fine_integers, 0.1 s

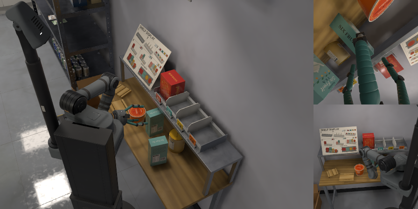R 447 -109 177, 61 -71 -34, 76 65 -1, 116. Base. Camera -815 -454 1512, 72 14 -68, 23 -97 4
44711,-10911,17742,8101,17870,-5828,11626,0,0,0

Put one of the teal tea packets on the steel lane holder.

45204,-11541,17442,8158,17821,-5750,11628,2,1,-1
